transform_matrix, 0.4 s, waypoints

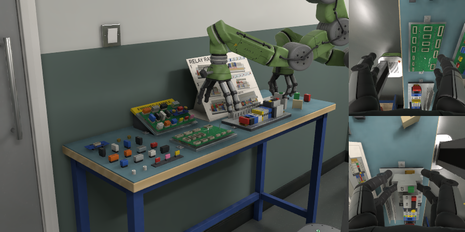R 340 -12 102, 1 -2 -100, -100 0 -1, 62, tips 18 -39 147, 18 39 147, -18 28 148, -18 -28 147. L 279 519 163, 0 0 -100, 100 -4 0, 126, tips 18 74 147, 18 -74 147, -18 -74 147, -18 74 147. Base. Camera -623 1595 545, 69 -66 -29, -69 -72 -1
right matrix: -0.002 -1.000 0.011 0.340 -1.000 0.002 -0.016 -0.012 0.016 -0.011 -1.000 0.102; gripper: 0.062; thumb: 0.018 -0.039 0.147; index: 0.018 0.039 0.147; middle: -0.018 0.028 0.148; ring: -0.018 -0.028 0.147
left matrix: 0.044 0.999 0.001 0.279 0.999 -0.044 0.001 0.519 0.001 0.001 -1.000 0.163; gripper: 0.126; thumb: 0.018 0.074 0.147; index: 0.018 -0.074 0.147; middle: -0.018 -0.074 0.147; ring: -0.018 0.074 0.147
base: 0.000 0.000 0.000

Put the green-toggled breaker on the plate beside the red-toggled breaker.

right matrix: -0.011 -1.000 0.012 0.330 -1.000 0.011 -0.008 0.011 0.007 -0.012 -1.000 0.097; middle: -0.018 0.015 0.144; ring: -0.018 -0.014 0.144
left matrix: 0.044 0.999 0.002 0.279 0.999 -0.044 0.000 0.519 0.001 0.002 -1.000 0.163
